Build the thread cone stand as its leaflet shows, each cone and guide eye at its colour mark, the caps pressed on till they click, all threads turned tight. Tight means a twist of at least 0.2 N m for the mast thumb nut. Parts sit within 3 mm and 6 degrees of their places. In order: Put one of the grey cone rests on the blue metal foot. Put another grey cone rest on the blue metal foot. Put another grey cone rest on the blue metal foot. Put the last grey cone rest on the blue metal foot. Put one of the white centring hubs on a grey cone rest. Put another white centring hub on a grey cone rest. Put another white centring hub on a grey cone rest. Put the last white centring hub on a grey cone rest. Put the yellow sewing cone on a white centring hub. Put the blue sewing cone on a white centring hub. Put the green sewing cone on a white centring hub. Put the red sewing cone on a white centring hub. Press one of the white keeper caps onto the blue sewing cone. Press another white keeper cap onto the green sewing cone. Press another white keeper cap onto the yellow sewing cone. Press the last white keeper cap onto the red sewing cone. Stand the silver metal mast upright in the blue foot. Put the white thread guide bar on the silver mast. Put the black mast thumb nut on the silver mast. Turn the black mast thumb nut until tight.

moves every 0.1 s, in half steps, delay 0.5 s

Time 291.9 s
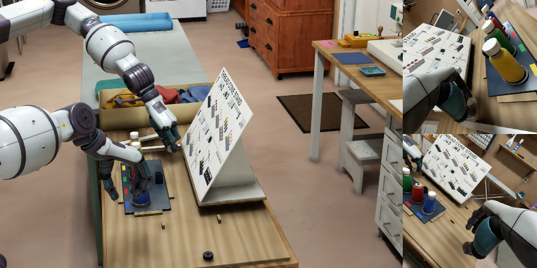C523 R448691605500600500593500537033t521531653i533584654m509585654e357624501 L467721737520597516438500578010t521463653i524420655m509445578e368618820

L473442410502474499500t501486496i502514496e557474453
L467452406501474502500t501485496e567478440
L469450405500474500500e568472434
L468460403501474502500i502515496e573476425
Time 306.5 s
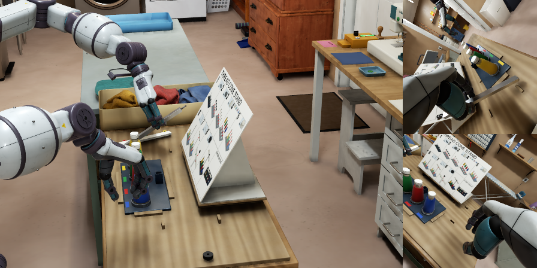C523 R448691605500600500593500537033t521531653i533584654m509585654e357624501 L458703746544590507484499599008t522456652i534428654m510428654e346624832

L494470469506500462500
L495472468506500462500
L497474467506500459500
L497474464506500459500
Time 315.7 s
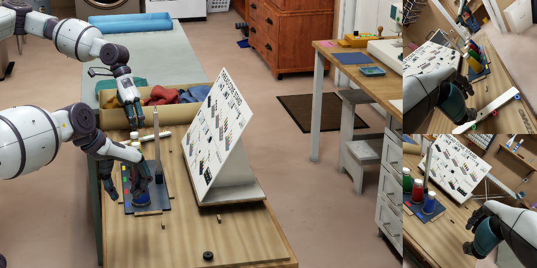C523 R448691605500600500593500537033t521531653i533584654m509585654e357623501 L435714765511599501455504589034t521469653i534415655m509415655e322633838

L500500500
hold
hold
L500502500
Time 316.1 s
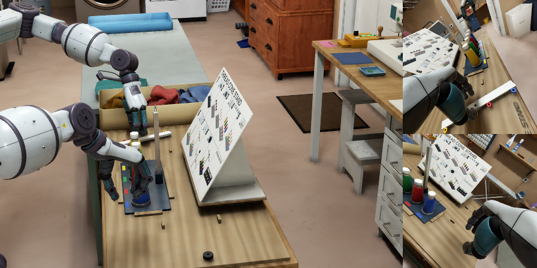C523 R448691605500600500593500537033t521531653i533584654m509585654e357624501 L436721768500600499452501588034t521469653i534415655m509415655e328635837

L499512498499502498500
L499524498
L499534498
L500536500
L500530500
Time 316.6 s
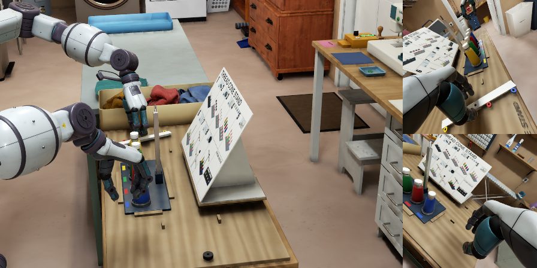C523 R448691605500600500593500537033t521531653i533584654m509585654e357624501 L436721768500600501452500588034t521469653i534415655m509415655e328635837

L500520500
L500510500
hold
L500504500
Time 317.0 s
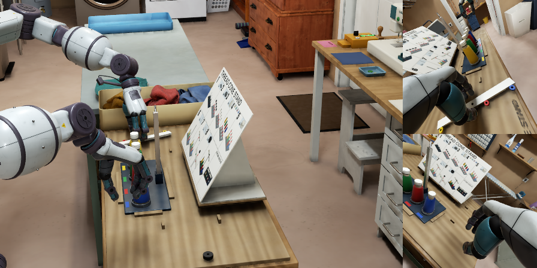C523 R448691605500600500593500537033t521531653i533584654m509585654e357624501 L436726768500600500452500588034t521469653i534415655m509415655e329637836

L500502500t500499500i500502500m500502500
Lt500496500i500505500m500505500
Li500506500m500505500
Lt500495500i500506500m500505500
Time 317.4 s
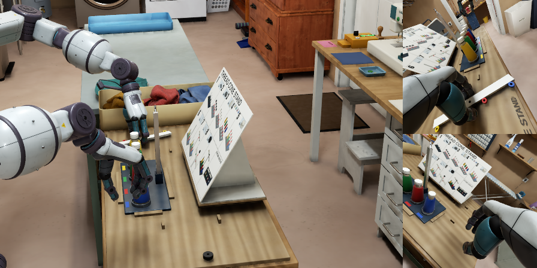C523 R448691605500600500593500537033t521531653i533584654m509585654e357624501 L436729768501600500452500588034t521469653i534415655m509415655e330638836

Lt500495500i500506500m500506500
Lt500495500i500506500
L500502497t500494500i500506500m500506500
Lt500493500i500506500m500506500
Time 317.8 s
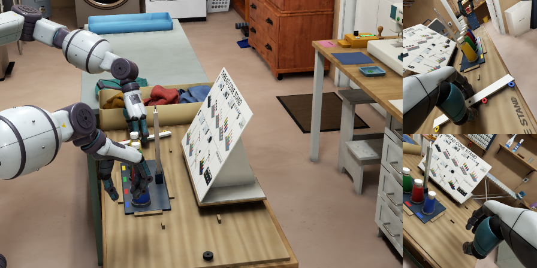C523 R448691605500600500593500537033t521531653i533584654m509585654e357624501 L436729768500600500452500588031t521469653i534417655m509418655e330638836

L502500499t500495500i500507500m500506500
L502502499t501491498i499504499m500503499
Lt502480494i498508496m499507496
Lt503469489i497512494m499511493
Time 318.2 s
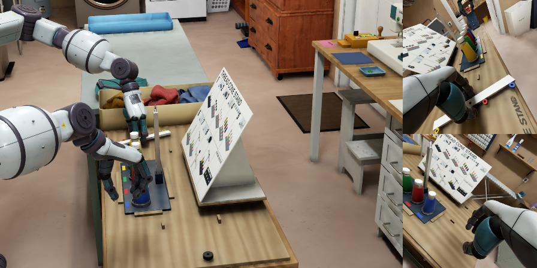C523 R448691605500600500593500537033t521531653i533584654m509585654e357624501 L435729768500600500452500588022t521467654i534425655m509424655e330638836

Lt504467488i497514494m499513493
L500500497t503468489i497516494m499514493
hold
hold
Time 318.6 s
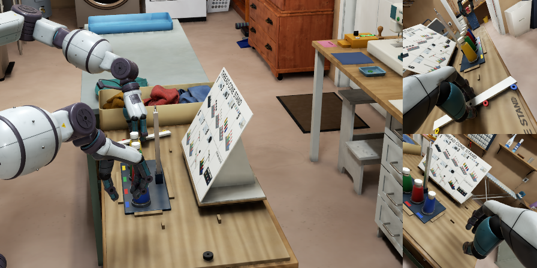C523 R448691605500600500593500537033t521531653i533584654m509585654e357624501 L436729768500600500452500588018t521467654i534428656m509428655e330638836

L500502500
hold
hold
L500494500
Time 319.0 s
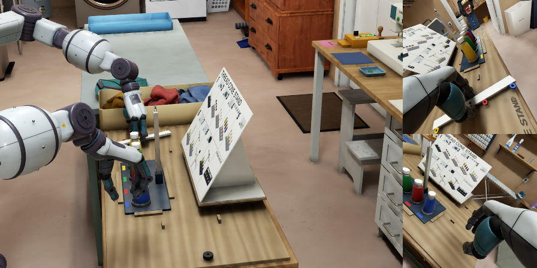C523 R448691605500600500593500537033t521531653i533584654m509585654e357624501 L436729768500600500452500588016t521464653i533428655m510427654e330638836

L500482500
L502462499
L502442493
L509422475498500501500
L514412456
L522408440e533472494
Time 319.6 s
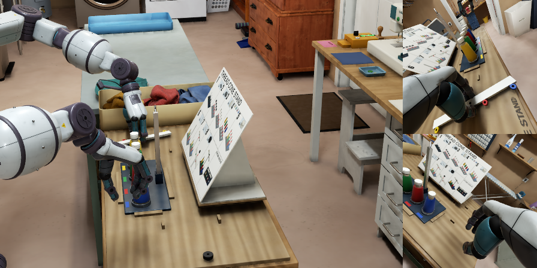C523 R448691605500600500593500537033t521531653i533584654m509585654e357624501 L436729768500600500452500588016t521464653i533428655m510427654e330638836

L524414433
L526416429
L525420428500498500500
L525422428500490500500
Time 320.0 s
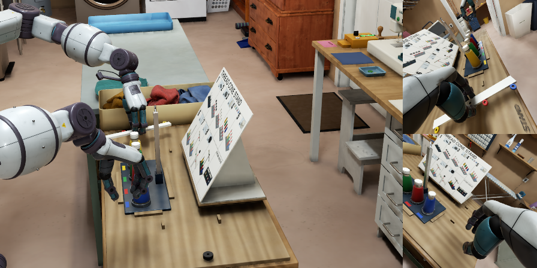C523 R448691605500600500593500537033t521531653i533584654m509585654e357624501 L436717765501600500452501588016t521464653i533428655m510427654e329636837

L524428430500482500500
L522438437497472500500e536470487
L520448444497466500500
L517450446499462498500
